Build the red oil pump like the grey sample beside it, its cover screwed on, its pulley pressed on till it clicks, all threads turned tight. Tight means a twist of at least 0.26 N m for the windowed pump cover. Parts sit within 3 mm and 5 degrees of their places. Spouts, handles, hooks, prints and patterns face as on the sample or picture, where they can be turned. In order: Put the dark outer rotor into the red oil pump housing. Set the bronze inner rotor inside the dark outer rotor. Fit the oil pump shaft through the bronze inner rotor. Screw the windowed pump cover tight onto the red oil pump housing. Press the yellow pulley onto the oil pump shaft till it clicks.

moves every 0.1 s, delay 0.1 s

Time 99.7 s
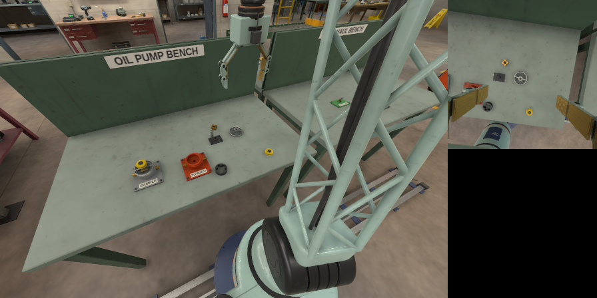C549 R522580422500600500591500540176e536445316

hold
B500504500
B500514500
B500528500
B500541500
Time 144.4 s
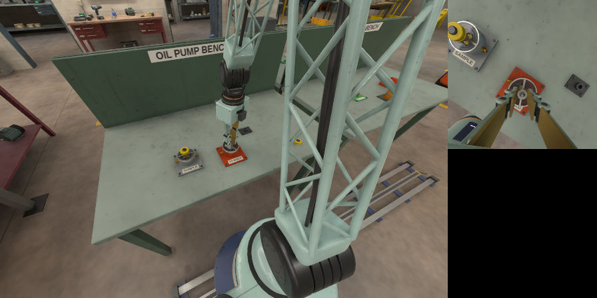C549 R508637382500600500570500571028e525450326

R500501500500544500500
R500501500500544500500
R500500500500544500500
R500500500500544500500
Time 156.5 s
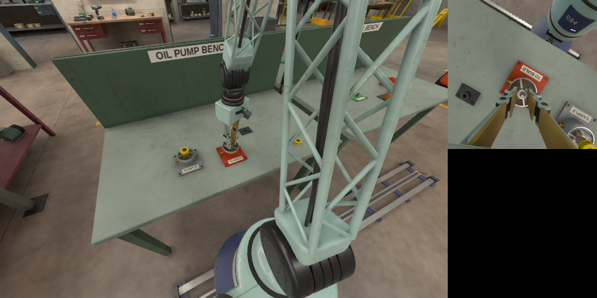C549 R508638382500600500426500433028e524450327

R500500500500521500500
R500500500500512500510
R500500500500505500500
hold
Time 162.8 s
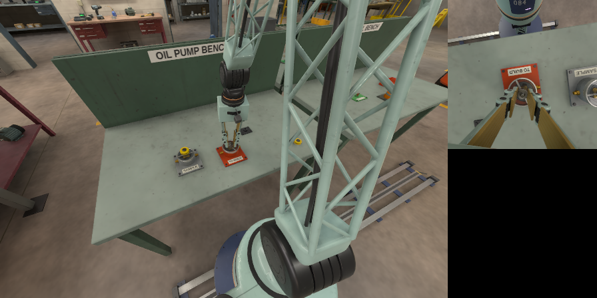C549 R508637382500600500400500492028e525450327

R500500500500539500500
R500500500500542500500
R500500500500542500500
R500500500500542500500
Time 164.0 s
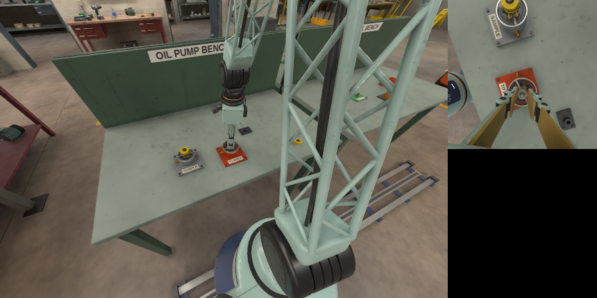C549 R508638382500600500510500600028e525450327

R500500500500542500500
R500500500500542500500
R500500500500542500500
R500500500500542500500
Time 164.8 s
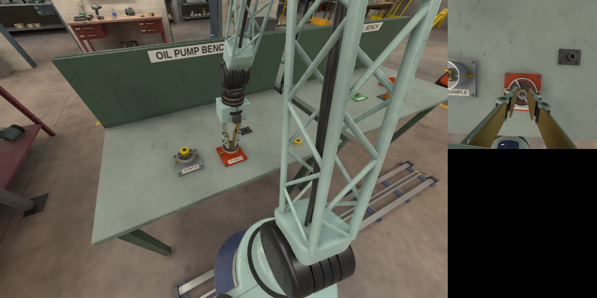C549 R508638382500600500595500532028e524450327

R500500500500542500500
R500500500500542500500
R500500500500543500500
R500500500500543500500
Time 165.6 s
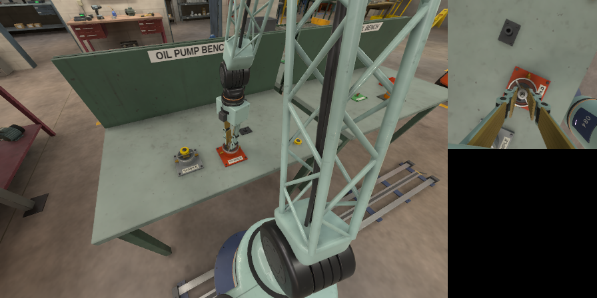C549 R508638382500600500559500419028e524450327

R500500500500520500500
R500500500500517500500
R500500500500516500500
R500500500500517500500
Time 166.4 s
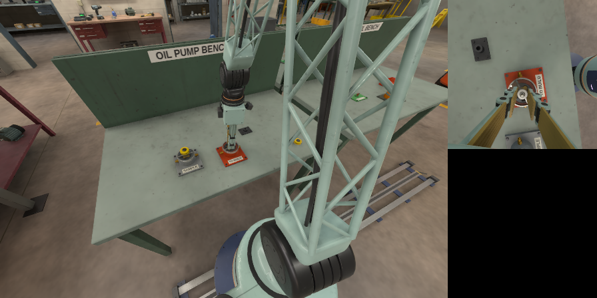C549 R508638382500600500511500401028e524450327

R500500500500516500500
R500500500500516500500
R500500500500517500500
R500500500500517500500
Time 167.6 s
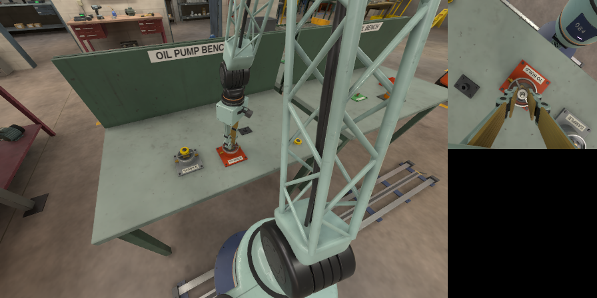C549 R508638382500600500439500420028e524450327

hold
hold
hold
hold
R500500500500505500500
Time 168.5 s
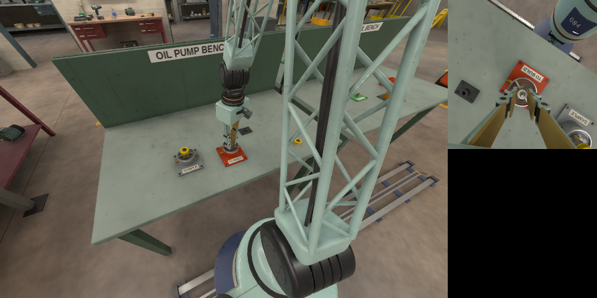C549 R508638382500600500433500426028e524450327

R500500500500510500500
hold
hold
hold
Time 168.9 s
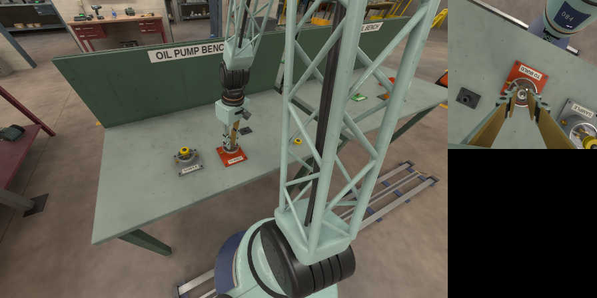C549 R508638382500600500426500433028e524450327

R500500500500503500513
hold
hold
hold
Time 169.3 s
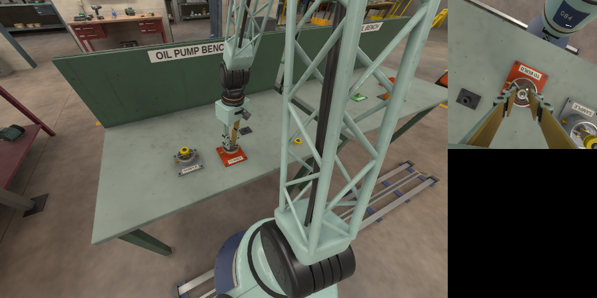C549 R508638382500600500425500434041e524450327

hold
hold
R500493500
R501485500
R505473501
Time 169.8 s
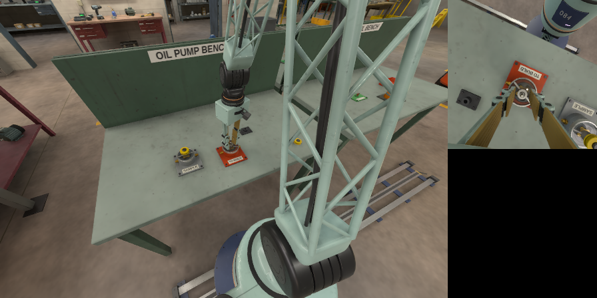C549 R508638382500600500424500435041e525450327

R513468502500500500519
R529473505
R543484508
R552495512
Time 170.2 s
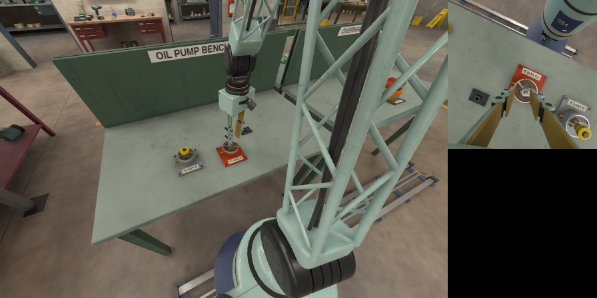C549 R514626383500600501424500435048e531445316

R554498511
R555500511
R555501510
R555502510
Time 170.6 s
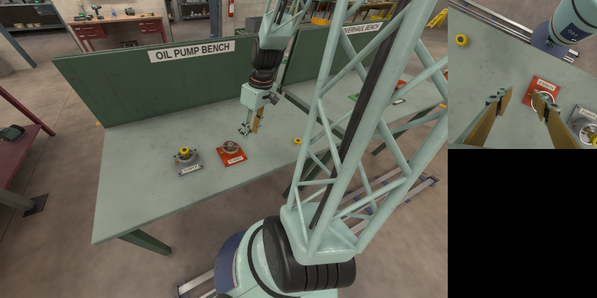C549 R535624388498600500424498435060e541445317

R554501511
R554500511
R554501510
R555502510
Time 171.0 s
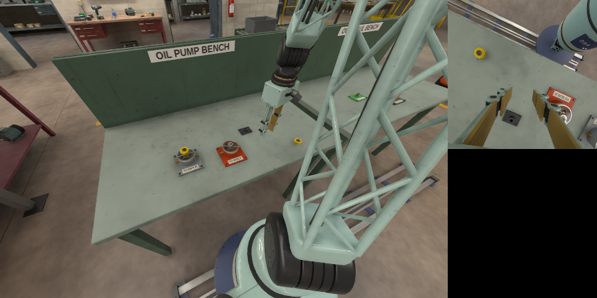C549 R557624392497600500424498435060e550446320

R555501510
R555501510
R555501510
R554505511
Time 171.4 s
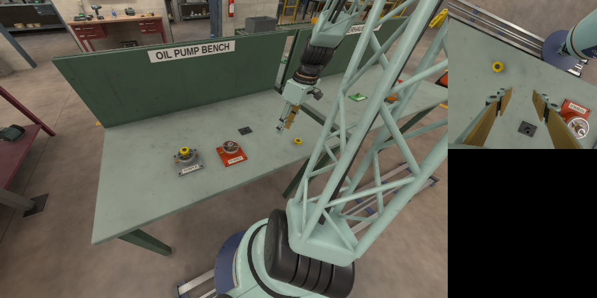C549 R578624397497600500424498435060e560448324

R553509510
R547519509
R540529507
R526534505
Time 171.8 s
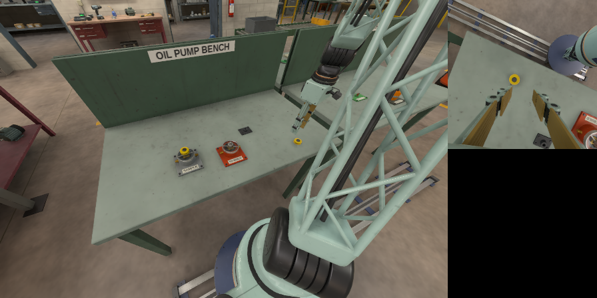C549 R599627401498600500424498435060e571453330

R515532503
R505525501
R502518500
R500508499
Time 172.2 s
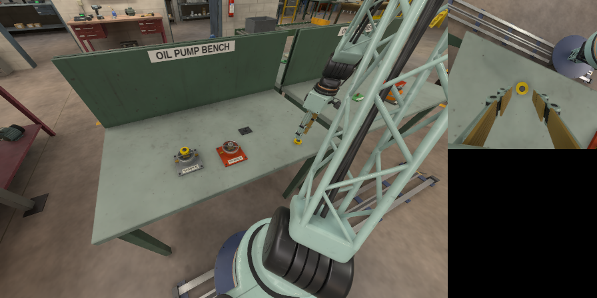C549 R607640402499600500424499435060e579459340

R500503499
hold
hold
R501505500
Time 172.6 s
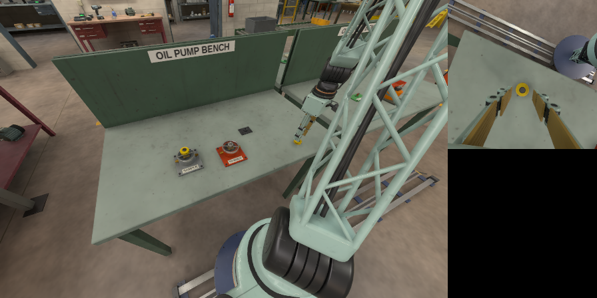C549 R607642402500600500424500435060e579460341

R501511499
R501518499
R500520499
R500517500
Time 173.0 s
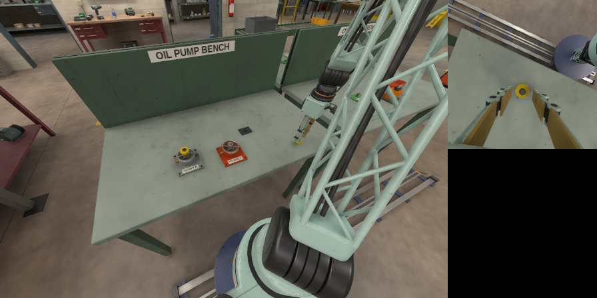C549 R607646402500600500424500435060e580462344

R500512500
R500505500
hold
hold
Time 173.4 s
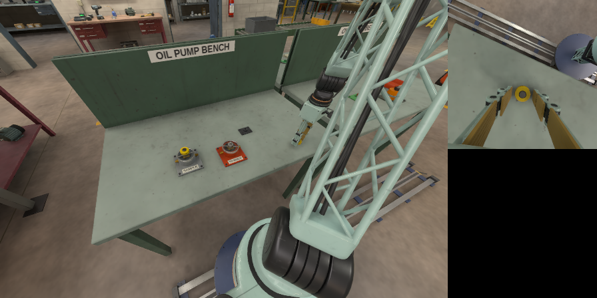C549 R607651402500600500424500435060e582465348

hold
R500500500500500500471
hold
hold
hold
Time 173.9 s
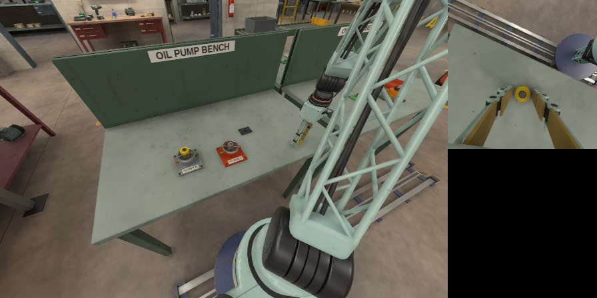C549 R607651402500600500424500435059e582465348

hold
hold
hold
hold
R500494500
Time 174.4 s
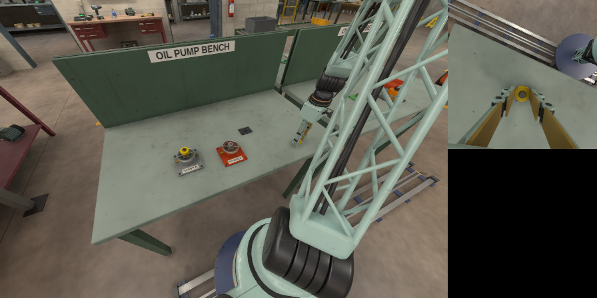C549 R607651402500600500424500435042e582465348

R499485500
R497471499
R494461499
R487454498
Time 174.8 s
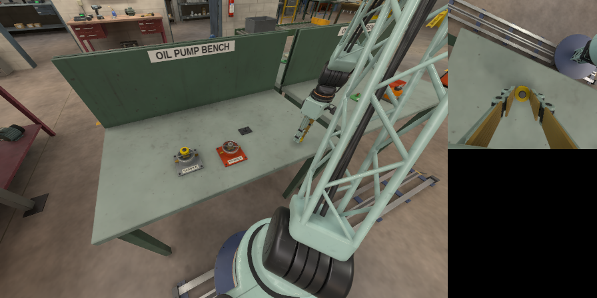C549 R607645402500600501424500435042e580461343

R479455496
R467463494
R457474492
R450486491
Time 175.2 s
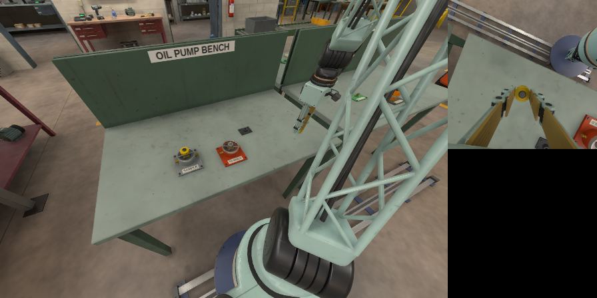C549 R596626400501600501424501435042e570452330

R448495489
R447499489
R446501489
R446501489
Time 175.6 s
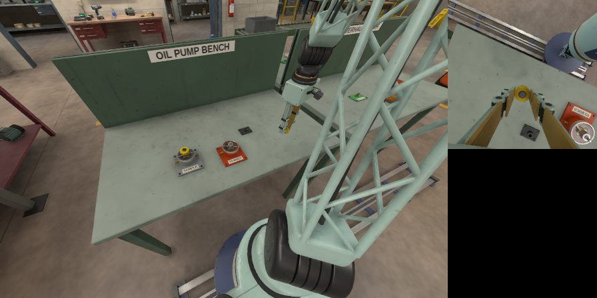C549 R575624395502600501424502435042e558448323

R446501490
R446501489
R446501490
R446500489
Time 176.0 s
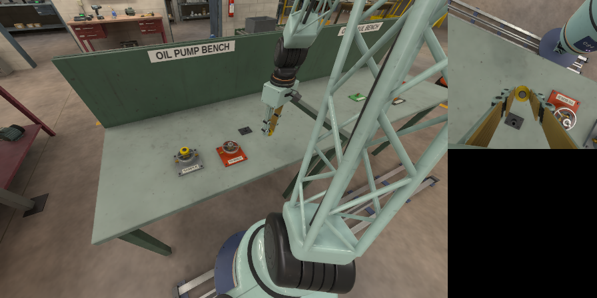C549 R553624391502600501424502435042e548446319

R446500489
R446501489
R447502490
R448502490
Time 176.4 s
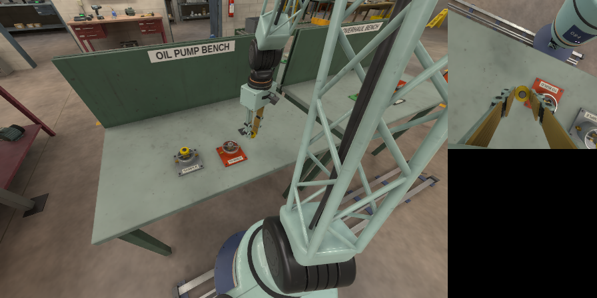C549 R531624387503600501424503435042e538445316

R450504490
R456507491
R466510493
R479511496
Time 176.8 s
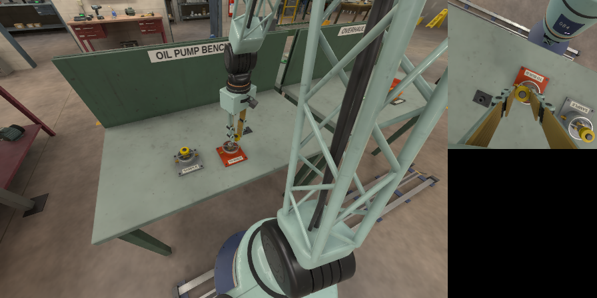C549 R512626383502600501424502435042e530445316

R489511498
hold
hold
hold
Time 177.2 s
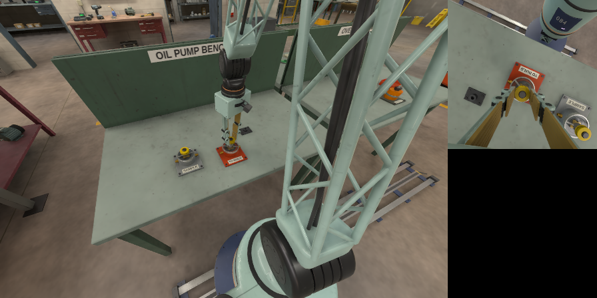C549 R508629382500600500424500435042e527446319

hold
R499505500
R499508500
R500511501
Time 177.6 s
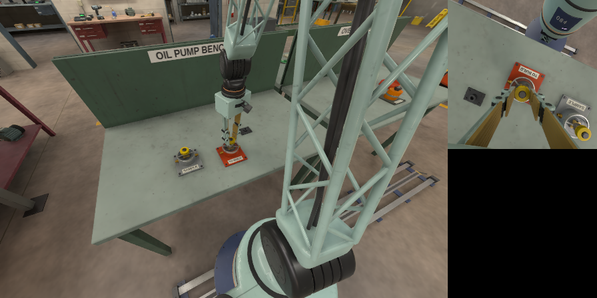C549 R508630382500600500424500435042e527446319

R500510500
R500510500
R500508500
R500510500
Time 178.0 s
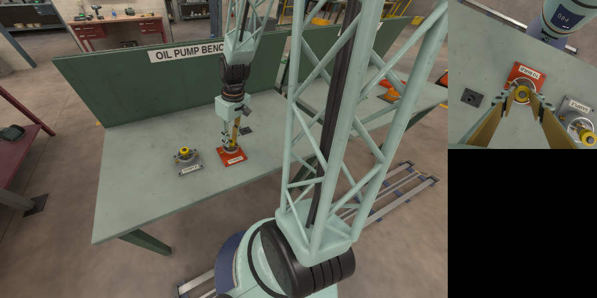C549 R508633382500600500424500435042e526448323

R500513500
R500516500
R500519500
hold
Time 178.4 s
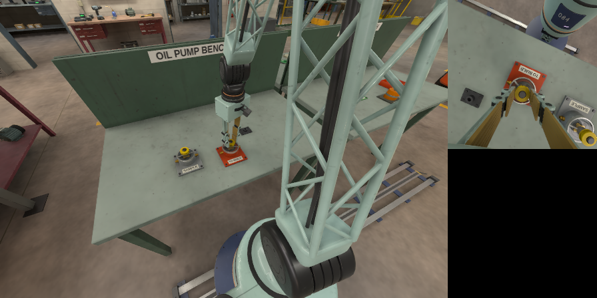C549 R508634382500600500424500435042e525448324

R500519500
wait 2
R500514500
R500510500
R500505500
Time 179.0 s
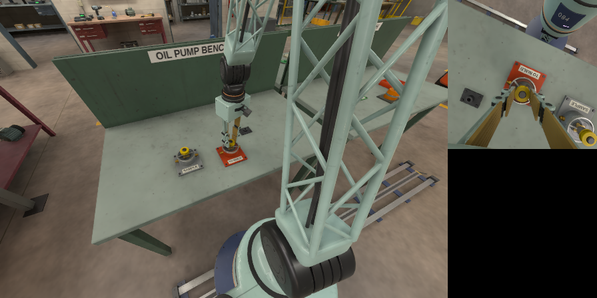C549 R508634382500600500424500435042e526448324

R500501500
R500498500
R500497500
R500497500
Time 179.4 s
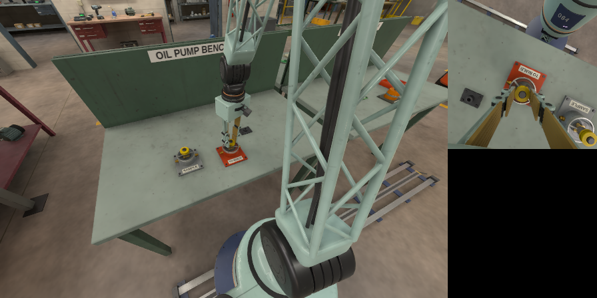C549 R508633382500600500424500435042e526448323

R500498500
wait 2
R500500500
R500502500500500500519
hold
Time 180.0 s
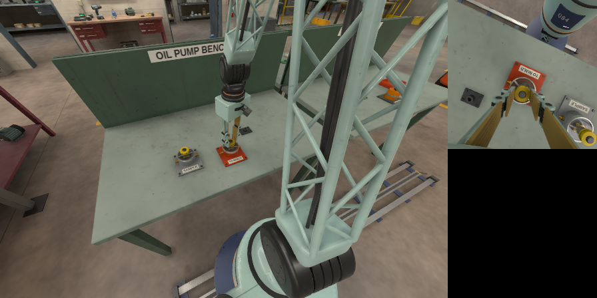C549 R508633382500600500424500435042e526448323

hold
hold
hold
hold
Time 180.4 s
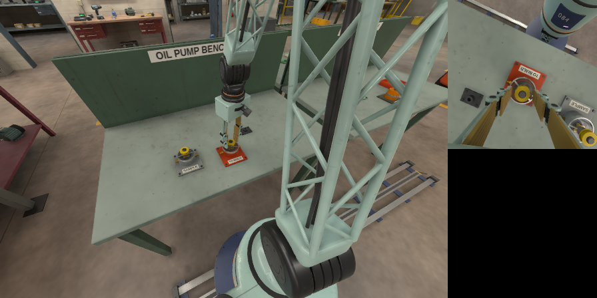C549 R508634382500600500424500435062e526448323

hold
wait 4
R500494500
R500485500
R500471499
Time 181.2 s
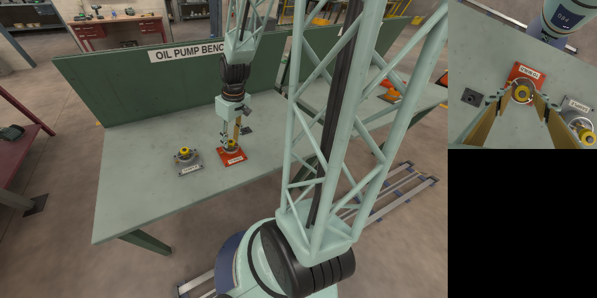C549 R508633382500600500424500435062e526448322

R500462499
R500460500
R500465501
R500475500
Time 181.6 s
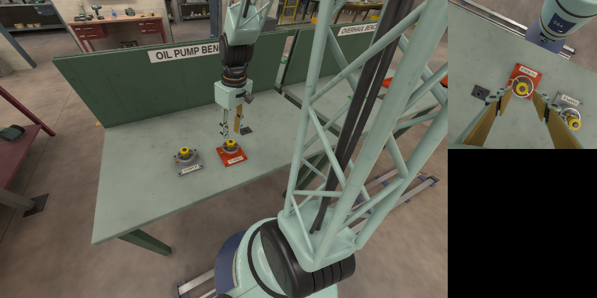C549 R508617382500600501424500435062e530443310

R500483500
R500493500
hold
hold
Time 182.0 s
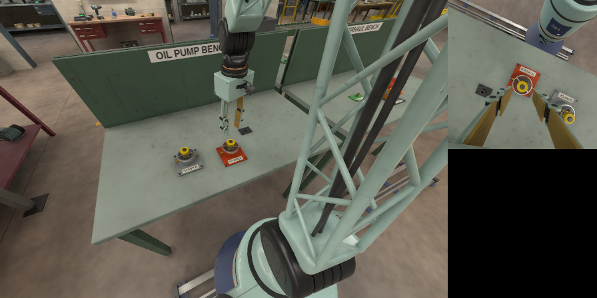C549 R508611382500600501424500435061e531441303

hold
hold
hold
hold
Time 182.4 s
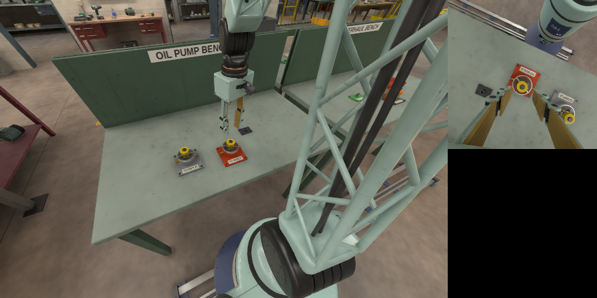C549 R508611382500600500424500435061e531441304

hold
hold
hold
hold
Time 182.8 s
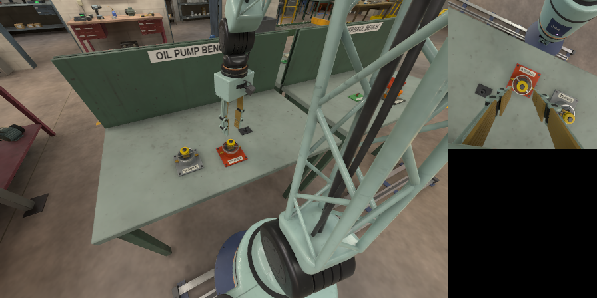C549 R508611382500600500424500435061e531441304

done
